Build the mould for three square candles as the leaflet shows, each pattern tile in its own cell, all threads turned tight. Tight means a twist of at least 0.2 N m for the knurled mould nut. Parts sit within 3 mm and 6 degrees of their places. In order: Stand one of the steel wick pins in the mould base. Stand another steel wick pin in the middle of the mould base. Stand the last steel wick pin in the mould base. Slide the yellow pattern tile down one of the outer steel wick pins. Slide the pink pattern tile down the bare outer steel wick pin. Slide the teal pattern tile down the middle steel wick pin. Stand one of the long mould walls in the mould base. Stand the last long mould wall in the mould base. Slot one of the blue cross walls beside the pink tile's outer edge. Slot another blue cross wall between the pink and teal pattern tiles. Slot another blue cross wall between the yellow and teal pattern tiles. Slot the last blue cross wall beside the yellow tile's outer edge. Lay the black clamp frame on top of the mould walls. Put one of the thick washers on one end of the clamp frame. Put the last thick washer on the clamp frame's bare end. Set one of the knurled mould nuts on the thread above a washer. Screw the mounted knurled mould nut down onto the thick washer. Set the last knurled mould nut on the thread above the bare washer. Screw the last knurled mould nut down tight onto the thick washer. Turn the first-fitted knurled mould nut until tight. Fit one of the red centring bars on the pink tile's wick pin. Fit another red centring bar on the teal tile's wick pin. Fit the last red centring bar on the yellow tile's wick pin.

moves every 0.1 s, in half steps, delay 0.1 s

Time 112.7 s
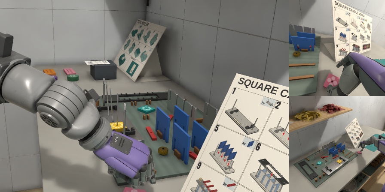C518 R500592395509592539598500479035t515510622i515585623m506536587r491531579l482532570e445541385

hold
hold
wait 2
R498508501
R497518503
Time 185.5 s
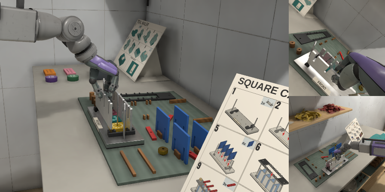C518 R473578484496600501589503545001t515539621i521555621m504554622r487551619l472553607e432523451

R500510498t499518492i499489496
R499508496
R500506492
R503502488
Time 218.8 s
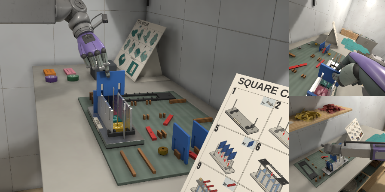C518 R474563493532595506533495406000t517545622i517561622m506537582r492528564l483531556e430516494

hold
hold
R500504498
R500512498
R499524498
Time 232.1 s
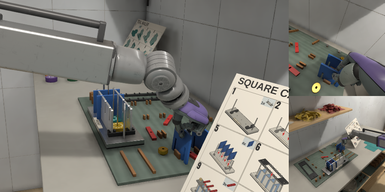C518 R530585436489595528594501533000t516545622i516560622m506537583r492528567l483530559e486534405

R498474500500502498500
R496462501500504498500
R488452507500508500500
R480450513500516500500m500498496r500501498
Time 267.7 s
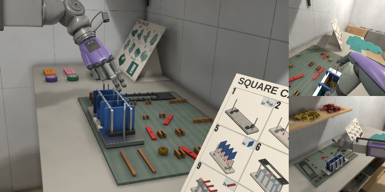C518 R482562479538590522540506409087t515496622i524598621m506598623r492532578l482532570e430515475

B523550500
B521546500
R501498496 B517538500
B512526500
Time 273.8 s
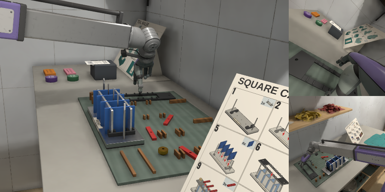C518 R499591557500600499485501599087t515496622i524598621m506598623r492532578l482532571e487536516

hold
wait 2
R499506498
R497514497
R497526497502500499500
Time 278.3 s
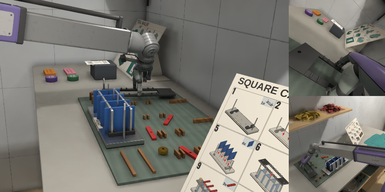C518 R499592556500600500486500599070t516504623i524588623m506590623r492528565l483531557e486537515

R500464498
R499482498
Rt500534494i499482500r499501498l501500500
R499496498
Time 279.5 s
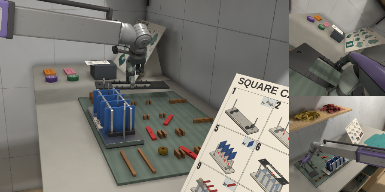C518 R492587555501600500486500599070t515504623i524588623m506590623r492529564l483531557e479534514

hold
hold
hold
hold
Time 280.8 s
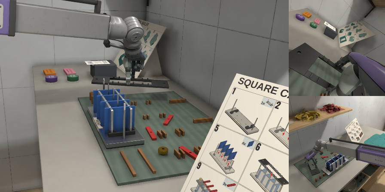C518 R490579542500600500514500599070t515504623i524588623m506590623r492529564l483531557e467525499

R488454435500540498500
R487456437500538500500
R488456435498538500500
R488460435498538500500
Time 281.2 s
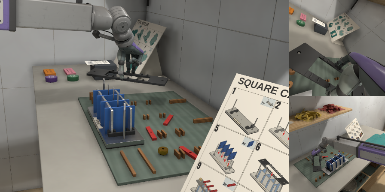C518 R488569528500600501544499590070t515504623i524588623m506590623r492529564l483531557e457517488

R485468436500538500500
R485474436500540500500
R486482434498540500500
R488486435498540500500
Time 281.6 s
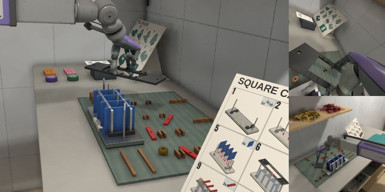C518 R485564517500600501564499577070t515504623i524588623m506590623r492529564l483531557e447513480

R488492435498538500500
R488492435500538500500
R488494435500538500500
R487496437498538500500
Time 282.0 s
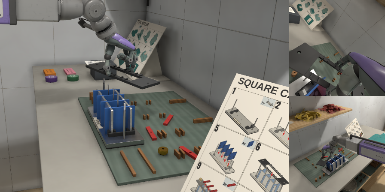C518 R483563504500600501583499556070t515504623i524588623m506590623r492529564l483531557e439512472

R485496436498538500500
R487496439498538501500
R489502446498534501500
R493508457498526500500
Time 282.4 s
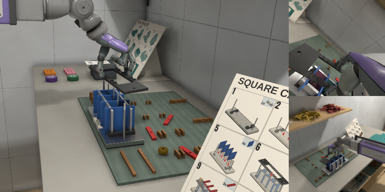C518 R480562492500600500595500533070t515504623i524588623m506590623r492529564l483531557e432511467

R495510472498516500500
R496508484500508500500
hold
R499500498
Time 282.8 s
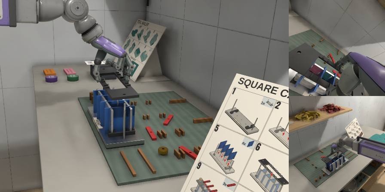C518 R480564487500600500597500522070t515504623i524588623m506590623r492529564l483531557e431513465

hold
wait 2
R500500498498500501500
R500504498495500503500
R502510500495500505500
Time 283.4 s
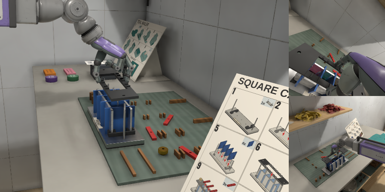C518 R480565487500600499597501523070t515504623i524588623m506590623r492529564l483531557e431513466

R502512500495498505500
R502510500495498505500
R500506498495498503500
R500502498498500501500
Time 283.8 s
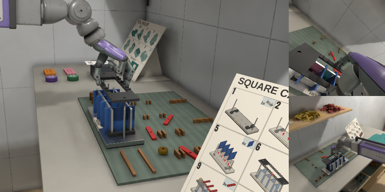C518 R480568487496600495597505524070t515504623i524588623m506590623r492529564l483531557e433514468

hold
hold
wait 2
R497498497
R497500497
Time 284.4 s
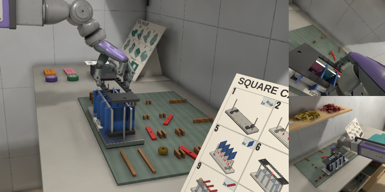C518 R480568487496600494597505523070t515504623i524588623m506590623r492529564l483531557e433515468

R496504499
R498506500
R499506498
R499506498
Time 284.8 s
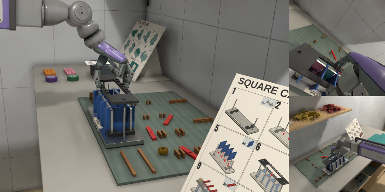C518 R480569487496600494597505523070t515504623i524588623m506590623r492529564l483531557e433516468

R499506498
R500504498
R500502498
hold
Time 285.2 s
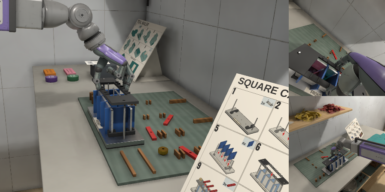C518 R480571487496600494597505523070t515504623i524588623m506590623r492529564l483531557e433517468

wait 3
R499496498
hold
R498496500498500500500
R498496500
hold
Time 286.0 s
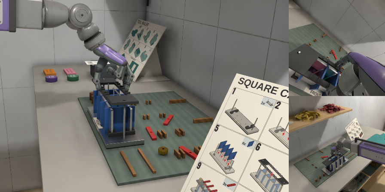C518 R480570487496600493597505523070t515504623i524588623m506590623r492529564l483531557e433517469

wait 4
R499496498499500498500
hold
R500498500
R500500498
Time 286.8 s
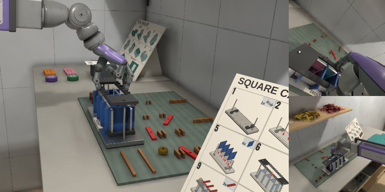C518 R480570487497600493597504523070t515504623i524588623m506590623r492529564l483531557e433517469

R500502498502498500500
R499502498504498501500
R499502498504500501500
R499500498504500501500
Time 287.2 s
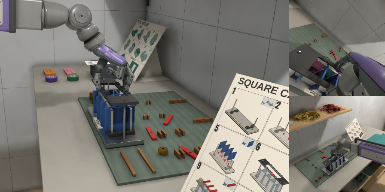C518 R480571487497600494597504524070t515504623i524588623m506590623r492529564l483531557e433517468

R499500498
R499500498502500500500
hold
hold
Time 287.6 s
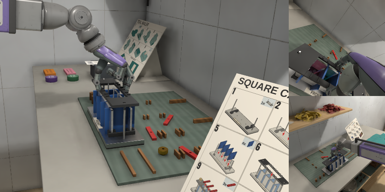C518 R480572487496600496597504524070t515504623i524588623m506590623r492529564l483531557e433518467

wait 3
R499500498502500500500
R500504498
R500510498502500500500
R499514498502500500500
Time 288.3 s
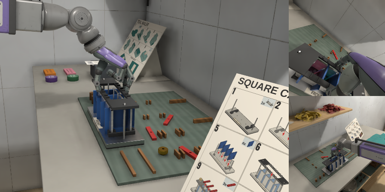C518 R480573487496600497597505524070t515504623i524588623m506590623r492529564l483531557e433519467

R499514498
R499510498
R500508498
R499506498
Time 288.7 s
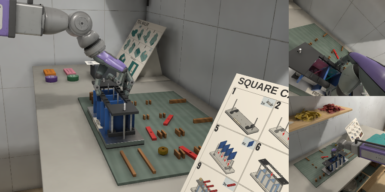C518 R480575487496600497597504524070t515504623i524588623m506590623r492529564l483531557e433521467

hold
Rt501533494i498481500m500481498
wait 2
R500506500t501517499i499491501m500490500r500500499l501500500
Rt501500500i501500500m499500500r500500501l500500501
Rt500499500m500501500r499500500l500500501
Ri501500500r500500499l500500501
Rt500500499i500501500m500501500r500500499l501500500
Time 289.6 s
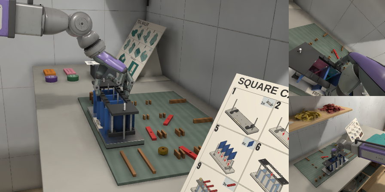C518 R480576487496600497597505524074t514501622i524590623m506592623r492529565l482531557e433521467

Rt501500500m500501500l501500500
R499500498t500496500i499505499m500505500r500500501
Rt500493500i500507498m500508500r500500503l500500502
Ri500507499r499502509l500501509
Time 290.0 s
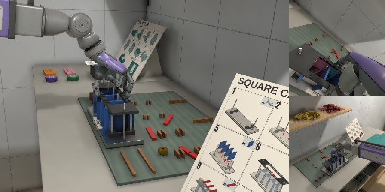C518 R480576487496600497597505524079t515499622i524593622m506595623r492529565l483531557e433522467

Rt500497500m500503500l500500507
R500494498t501500500r499501506l500500506
R500488498r500501504l500501506
R499478498r500501503
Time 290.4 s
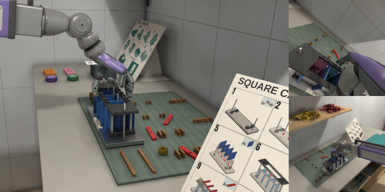C518 R480575487496600497597505524089t515495622i524598621m506599623r491530575l482531566e433521467

R499464498r500501503l500502504
R500456500l500501502
R500458500l500501502
R500470498
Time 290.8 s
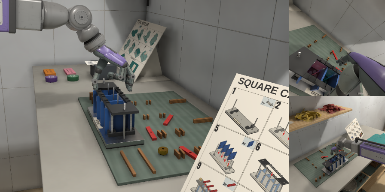C518 R480568487496600497597504524088t515496622i524598621m506599623r491531578l482532569e433515467

R499486498
hold
hold
hold
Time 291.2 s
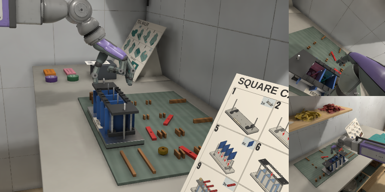C518 R480566487496600497597505524088t515496622i524598621m506599623r491532578l482532570e433514467

Rm500499500
Rt500499500i498502499m499489500
Rt500497500i495503499m499461491
Rt500495500i493504498m499448477
Ri494503498m501452467
Rt500497500m501473473
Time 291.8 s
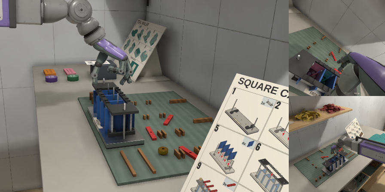C518 R480566487496600497597505524069t515491622i517602619m505548604r491532578l482532570e433514467

Rm500492489
Rm501497493
hold
B503496500
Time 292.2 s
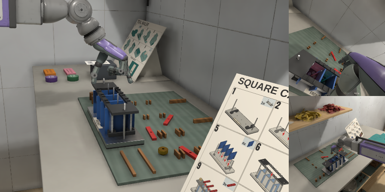C518 R480566487496600497597505524066t515490622i516603619m506538589r491532578l482532570e433514467

B510487500
B519475500
B524468500
B523470500
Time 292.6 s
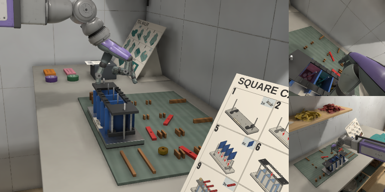C518 R490566481496600497597504524065t515490622i516603619m507537587r491532578l482532570e444514461

B516479500
R495496503500500500500
hold
hold
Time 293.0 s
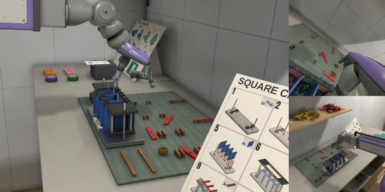C518 R496566478496600497597505524065t515490622i516603619m507537587r491532578l482532570e449513458

hold
hold
hold
hold
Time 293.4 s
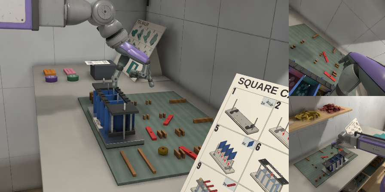C518 R496566479496600497597505524065t515490622i516603619m507537587r491532578l482532570e450513459

R511500499t500503500i500498501
R525502498500502500500t500506500i500495502
R549508500500504498500t500509500i500492502
R570514501500506498500t500510500i500490503
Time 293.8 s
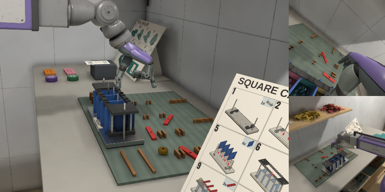C518 R501567479496600497597505523057t515495622i516598620m507537587r491532578l482532570e454514459

R588522502500508498500t500510499i499490499
R599530501500508498500t500511492i499491495
R601534501501508496500t500511487i500491489
R601532501503508497500t500509487i501491486
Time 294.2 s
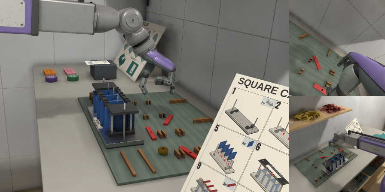C518 R520573480497600498598504517036t515510615i515585617m507537587r491532578l482532570e472519462

R601532501503508497500t501509491i502491489
R603534502501508496500t501509494i501490494
R603534502501508496500t501505497i501497497
R603534500501508496500t500504497i500498499
